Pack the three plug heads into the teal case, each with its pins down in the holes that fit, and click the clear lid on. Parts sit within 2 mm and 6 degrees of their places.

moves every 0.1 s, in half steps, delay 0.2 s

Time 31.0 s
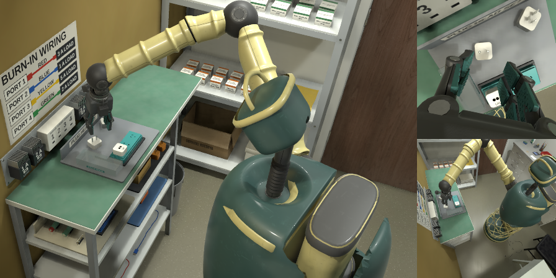C539 R424769590488597520585500553053e537660600

R489514504527476520500e502476476
R492520503525478521500
R496526501523478521500
R500530500521476522500e498484477
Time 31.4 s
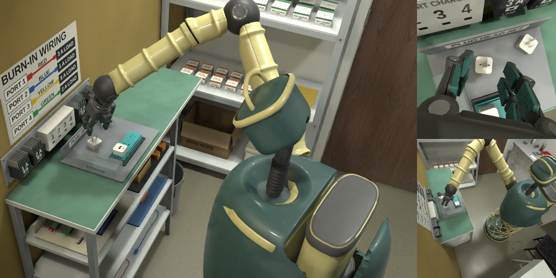C539 R422771592472590533576500565053e537656596

R503530497518478521500e499494492
R504520499511486513500
R502508499
R501502497501500502500
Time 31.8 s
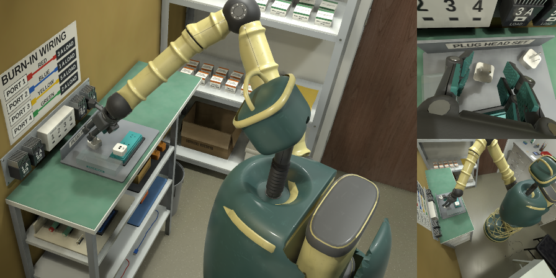C539 R422778592453579539564500577053e536653592

hold
R500500500
hold
hold
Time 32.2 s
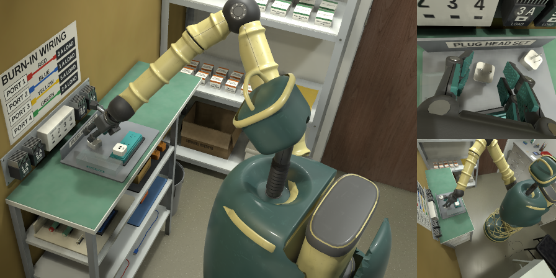C539 R422778592452579539564500577053e536653592

R499528503
R500554504500498500500
R500560504
R501542502
R502522499
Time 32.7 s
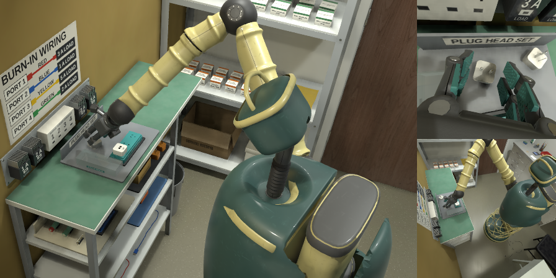C539 R422783592452579539564500577053e533656594

hold
hold
hold
R499500498500500500460
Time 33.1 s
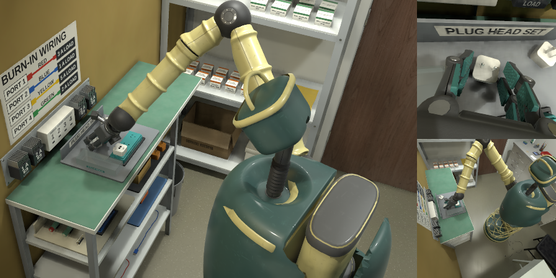C539 R422789593452579539563500577053e531659596

R499500498500500500460
R500500500500500500460
R500500500500500500460
R500496500499502498490e503500501
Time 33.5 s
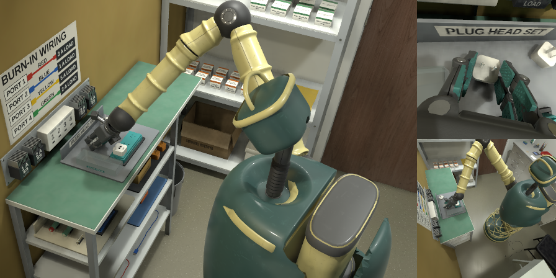C539 R422789593452579539563500577041e531659596

R498476501492510490490e511494500
R499454503485518482490e515486494
R501448502480522480500e516488498
R505454502477522479500e515500512
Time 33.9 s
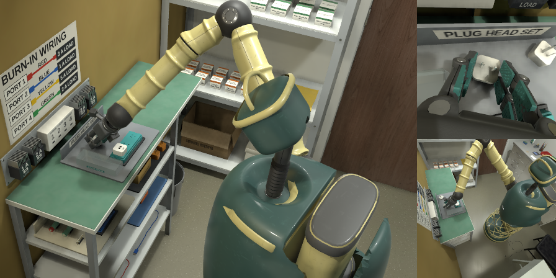C539 R421785593460584537569500573041e532658595

R510464503475522479500e517512523
R515472505476524481500e515520529
R517478506476524481500
R521484509474522482500
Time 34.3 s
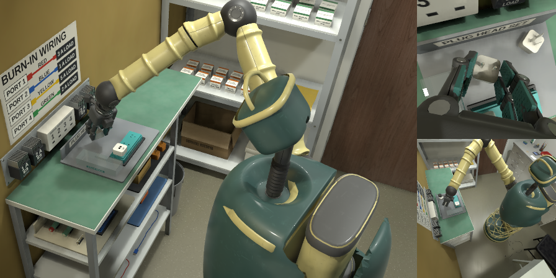C539 R423777594477593529579500562041e535658598

R523494511473522484500
R528498513474524486500
R530498512474524486500
R529500510472522487500e523534540
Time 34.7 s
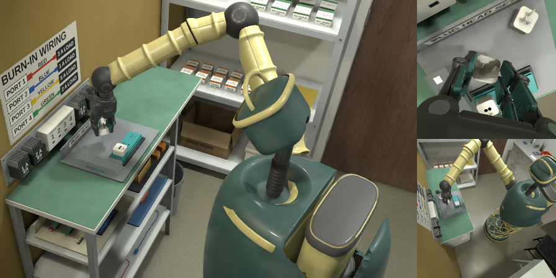C539 R429775596494599511589501545041e539665606

R530500512472522489500e527538543
R533502515471524490500
R535502515471524491500
R535500513472522493500
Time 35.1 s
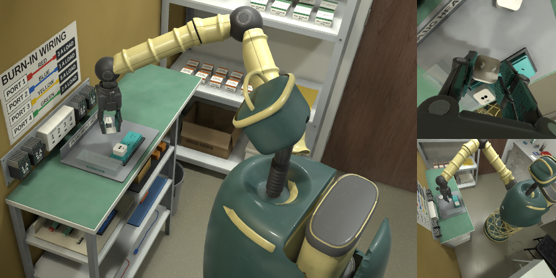C539 R434774598502600493595500531041e543670612

R534500511470522494500
R534502511470522494500
R533504513469524497500
R532502512470524498500
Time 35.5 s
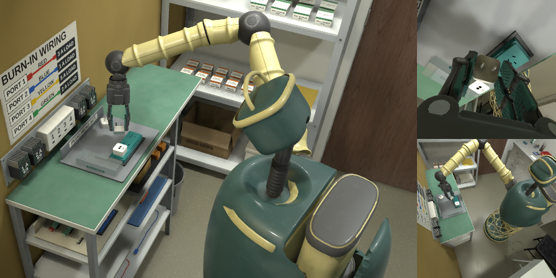C539 R442775601504596471599500514041e551677621

R531502510470522498500e553546538
R527504509470522500500e554550537
R522508509469522503500
R522506507469522503500
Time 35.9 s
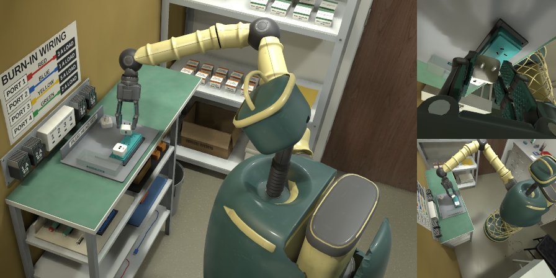C539 R449775604497586448600500495041e565688630

R519508506470522505500
R515510505470524507500
R510514505470524507500
R506514504473522508500
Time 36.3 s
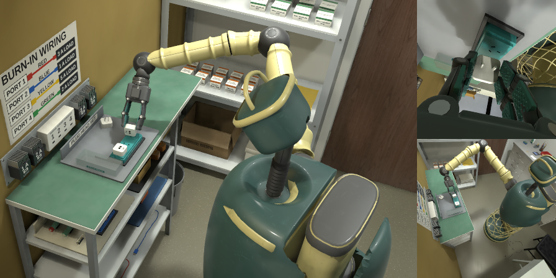C539 R453777605484572432597500478041e576698636

R503508501483512506500
R501502497494504502500
hold
hold
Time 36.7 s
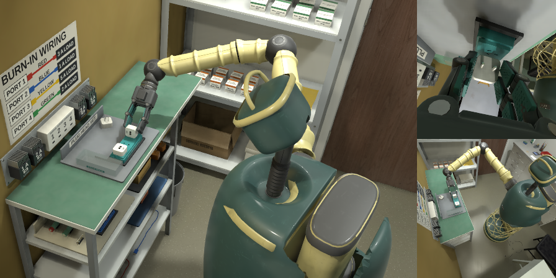C539 R454779606474562425595500468041e582705639

R500506500
R500514500498502501500
hold
hold
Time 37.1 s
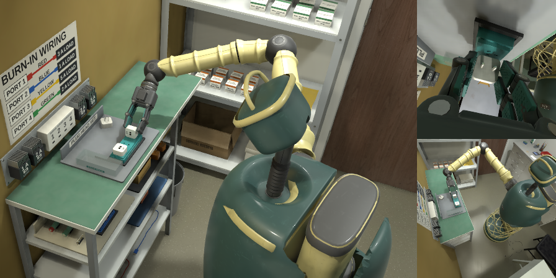C539 R454781606474561426594500467041e582706639

hold
R499500498500500500519
hold
hold
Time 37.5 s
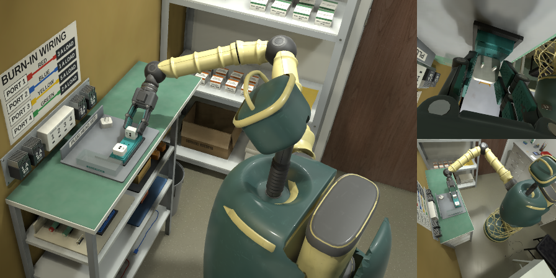C539 R454781606474561425594500467041e582706639

hold
R501498497509500497500e499490496
R500496496523500492500
R497494492532500488500
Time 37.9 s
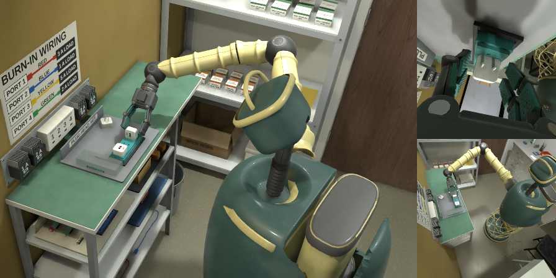C539 R454781606474562426594500467060e582706639

R495492491536500487500
R497494492536500487500
R498496494536500487500e470428464
R497496491536500487500
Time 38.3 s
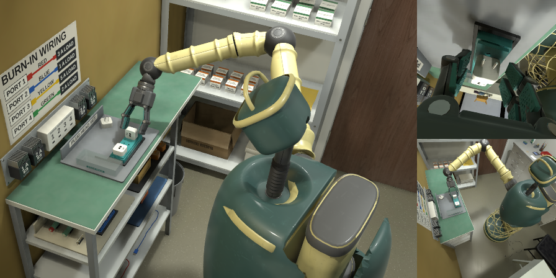C539 R453780604480581444594500467060e577691633

R496496489536498487500
R496494489536498487500
R496496489536500489500
R496496489536500489500e447424437
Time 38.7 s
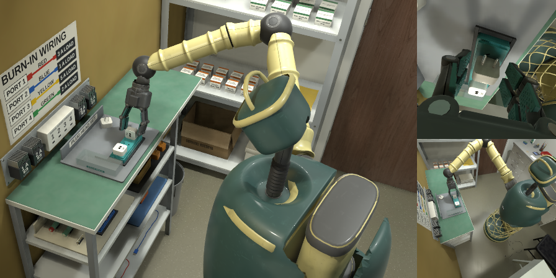C539 R453780603489594467595500467060e568675623

R496496489536500487500e443430432
R495498487536500487500e437432423
R495500487536500487500
R496498489536500487500
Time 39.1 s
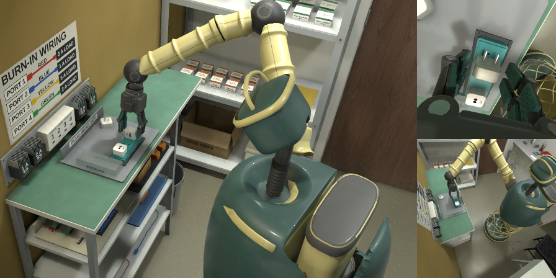C539 R452780601498600493594500467060e557660609

R498498488536500487500
R496498489534500489500e431452406
R496502489536500489500e429462405
R498504490536500487500e425468400
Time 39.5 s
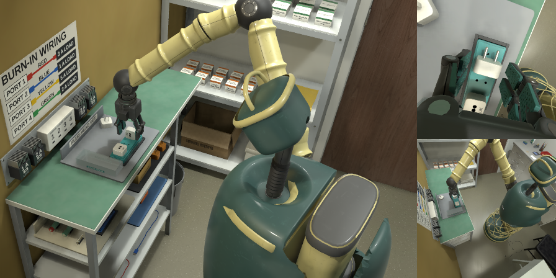C539 R452779599506599516594500467060e545650594

R497504491536500487500e421476397
R497504491536500487500
R497508492536500487500
R498508494526500490500
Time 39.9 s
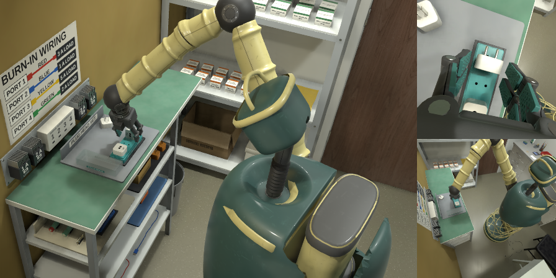C539 R451780597514590541594500467060e530643573

R499504496513498495500
hold
R503500501500500500500
hold
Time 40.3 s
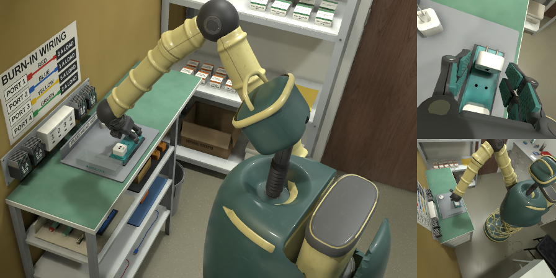C539 R451781597519582555595500468060e517642556

hold
R500500500500500500460
R500500500500500500460
R499500498500500500460
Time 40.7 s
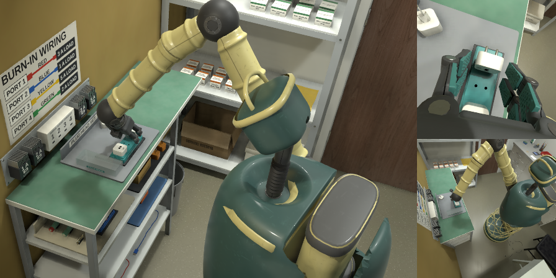C539 R451781596519582555595500468060e517642556

R499500498500500500460
R500496500496500501490
R501482502485500506490e546492549
R503466503472500510490e581490587
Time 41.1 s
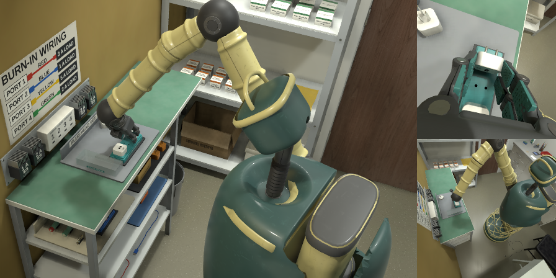C539 R451781596518582554595500468041e518642557

R504462505464500513500
R501468504460500513500
R498478501462500512500
R500486500462500514500e581534602
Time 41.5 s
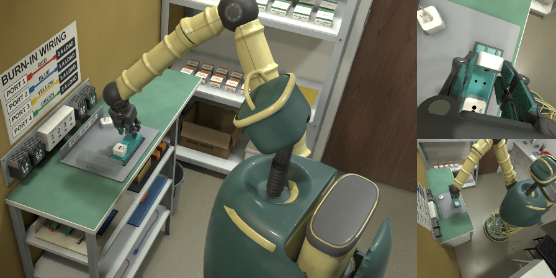C539 R451775597512593536595500468041e531641571

R502492499462500514500e576544602
R499496498460500513500e568552598
R497500497462500512500
R497502497462500514500e561564588
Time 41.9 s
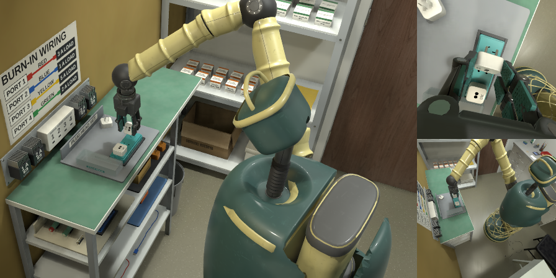C539 R451772596502600505595500468041e551650597

R499500496462500514500
R501500497460500513500
R499502496462500512500
R498504494462500514500e549582569
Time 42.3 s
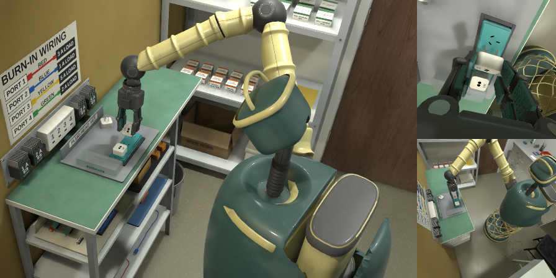C539 R451772596494598481595500468041e560660610

R498504494462502514500
R499502498461502515500
R499504498461500515500
R499506496462500514500
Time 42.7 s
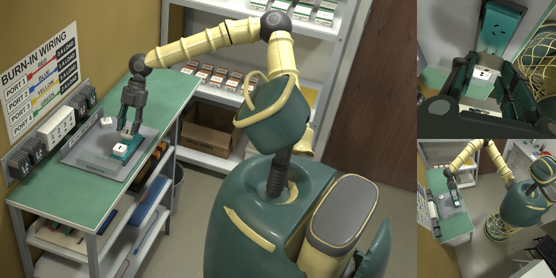C539 R450773595483586452594500467041e572680627

R499508498462500514500
R500508500462500514500e525588540
R501508502467500510500e520574531
R501506502477500506500e514554520
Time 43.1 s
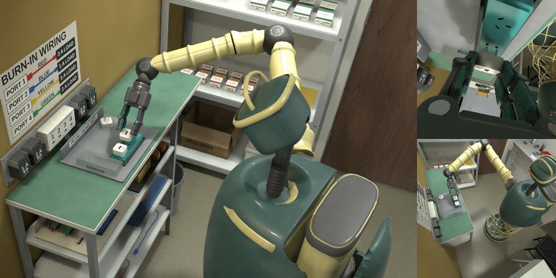C539 R450774594477571433594500467041e577693634

R499502498487500505500
R499502496492500503500
R499500498496500501500
hold
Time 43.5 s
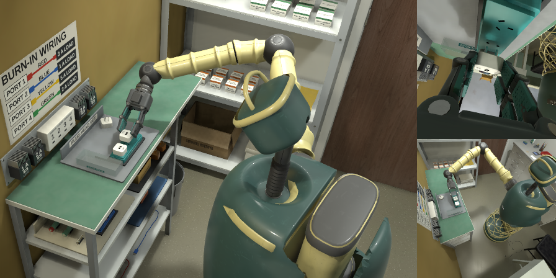C539 R450775595473558423595500467041e580705639

hold
hold
R499504498
R499510498
R499512498
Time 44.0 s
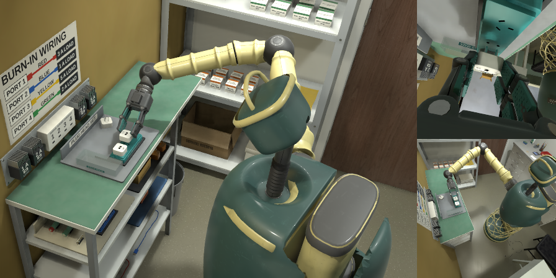C539 R450775595473557423595500467041e580706639

R499512498
R499514498
R500518500
R500518500
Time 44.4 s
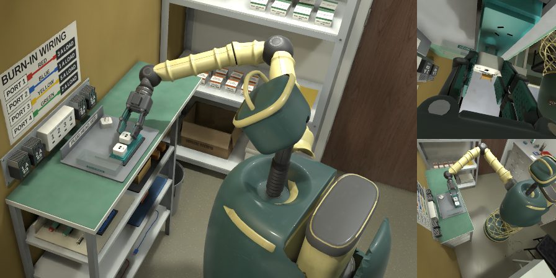C539 R450778594473557423595500467041e579707639

R499516498
R501510497
hold
hold
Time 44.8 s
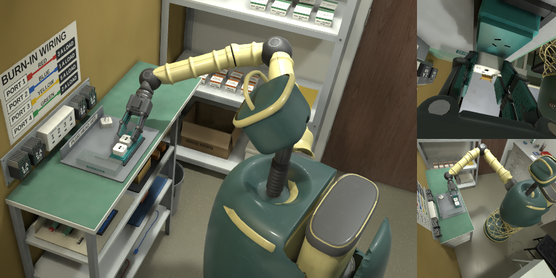C539 R450782595473557423595500467041e579708640

hold
R500500500500500500517
hold
R499500498
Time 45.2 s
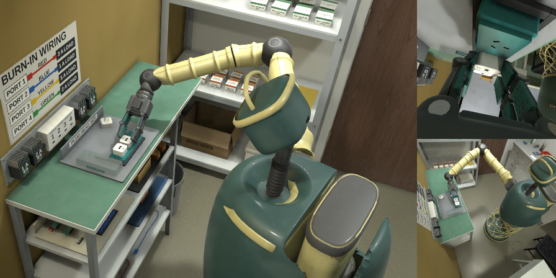C539 R450782594473557423595500467041e579708640

hold
R499498498502498499500
R497486499509488497500
R495474498519476493500
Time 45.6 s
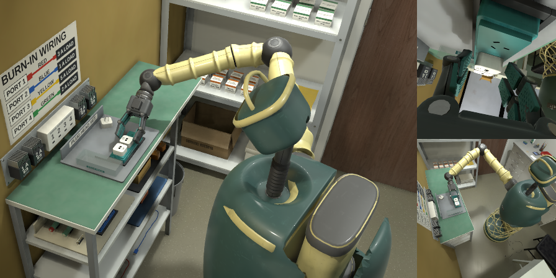C539 R450782594474558423595500468058e578708640

R491470499523470494500
R491474499524470495500
R492480503525470497500e447462477
R491482505526468497500e449464476
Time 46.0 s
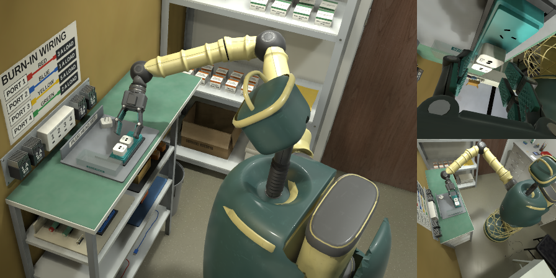C539 R449777595488568427599500484058e571701637

R488484507525468499500
R486488507526468501500
R486494509524470502500
R487496511524470502500
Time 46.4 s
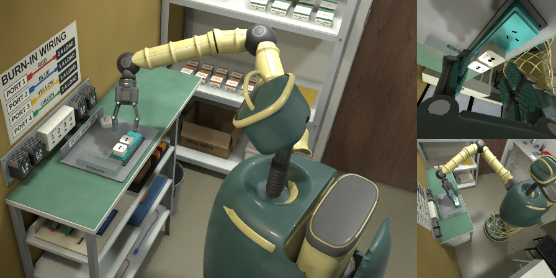C539 R447774596506581442599500510058e558691630

R485496512525470505500
R483496513524470506500e472480481
R484498514524470508500e475484484
R485500516524470508500
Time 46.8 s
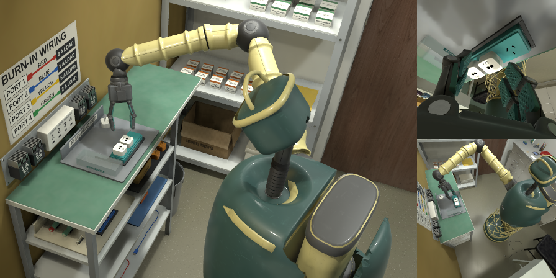C539 R443773599514590459595500532058e551686626

R485498516523468511500
R485496518521468511500
R484496519522470513500
R484498519520470514500e500490494
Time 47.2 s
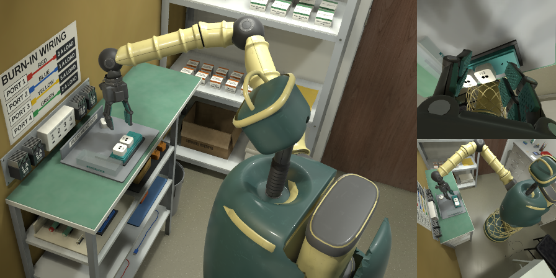C539 R440773603514596476586500551058e548683623

R484500521518470515500e506496500
R485500523519470516500e511494500
R485498523518470519500e516494503
R484498521518470519500e519498506
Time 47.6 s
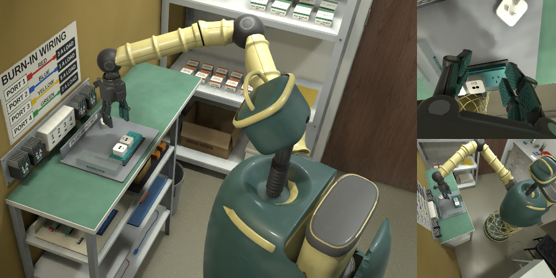C539 R437773608506600494570500571058e548680621

R484498521516470520500
R486500520514470520500
R488498524512470521500
R489498521512470521500
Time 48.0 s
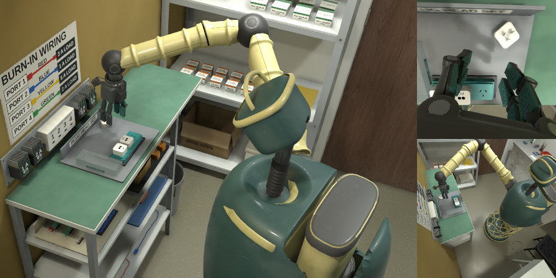C539 R433773613491599505552500585058e553680623

R487500522510470522500
R489502521508470523500e541528525
R491502521506470523500e545534528
R491502521506470523500e546536528
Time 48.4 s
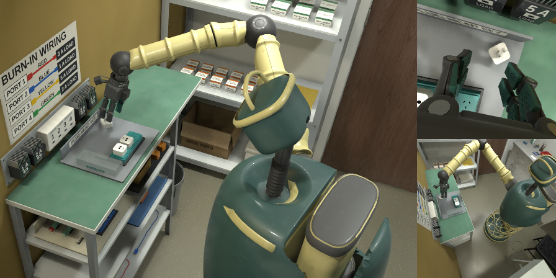C539 R431773617476597509534500594058e558682626

R492502518505470524500
R491504516503470525500
R494504517503470525500
R495506517501470525500
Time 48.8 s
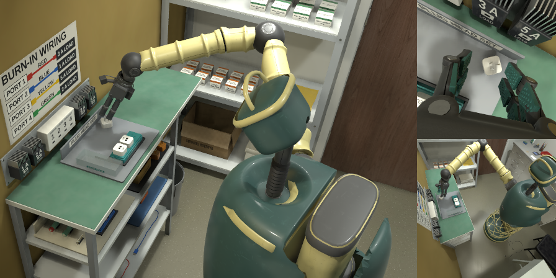C539 R429773621458591505511500599058e567690632

R496506512498470524500
R496508512498470524500
R497510510496470525500e538576527
R498512507494470524500
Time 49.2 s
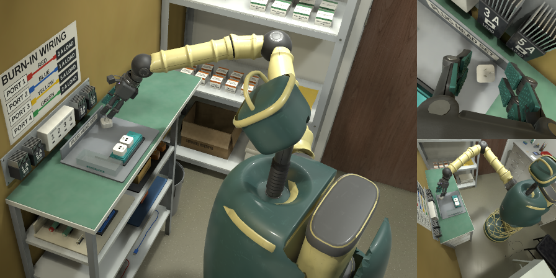C539 R427775624443582494489500599058e577700637

R501512508492470524500
R500510506491472522500
R503506501495482515500
R500502500
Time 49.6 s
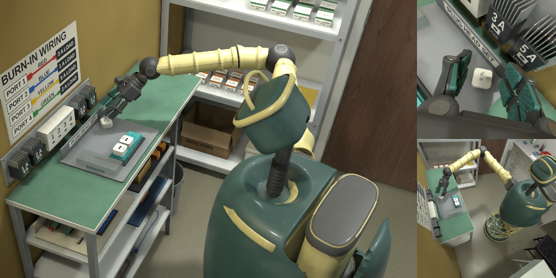C539 R427777626433570476467500594058e584716642

R499498496
hold
R499506498
R498528501
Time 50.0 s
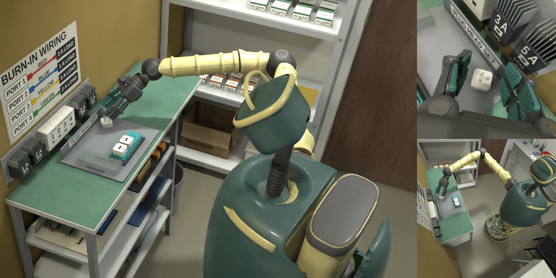C539 R427777626431567472462500592058e586722643

R498550501499498498500
R498552501
R500540500
R501522497e501514502
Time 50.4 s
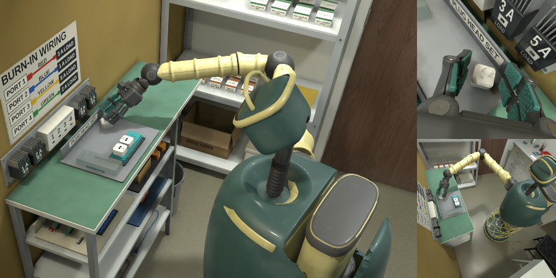C539 R427785627432567471461500592058e585724644

R499506498
hold
hold
R499498498500500500460
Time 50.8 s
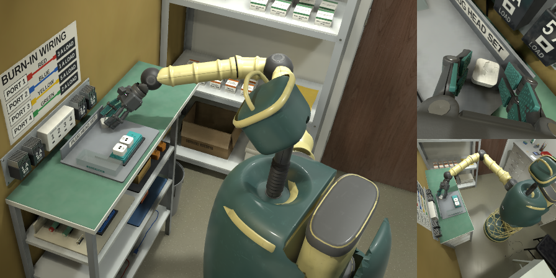C539 R427789627432567471461501592058e584727644

R499500498500500500460
R499500498500500500460
R499500498500500500460
R499498498501502497500
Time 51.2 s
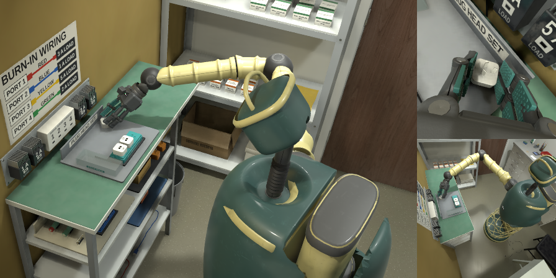C539 R427789627432567471461501592041e584727644

R499492496505514490500
R498484494506524483500
R500480494506530476500
R503480497507530474500e466418478
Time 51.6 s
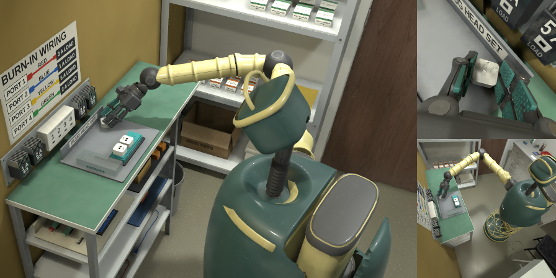C539 R426787626434572478469501595041e582719643

R504482499505530475500
R504486500504532475500
R506488498503532473500
R508490497501530474500
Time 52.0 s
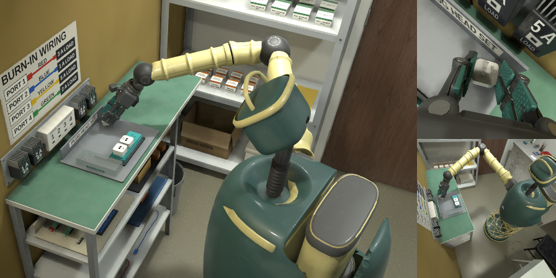C539 R427784626445583495492501600041e575703638

R509492501499530475500e457456477
R511496502497532474500e457462477
R511496502497532474500e457466477
R511496500495530474500
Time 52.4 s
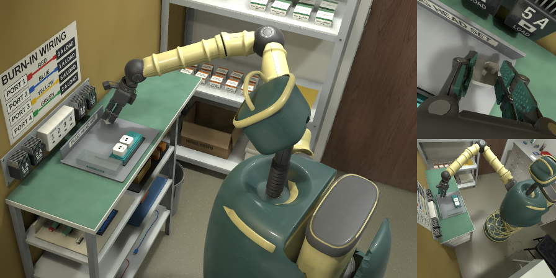C539 R430783627461592505516501599041e566693633

R511498502494530477500
R514500503491530476500
R514498503491530476500
R514498503490530478500
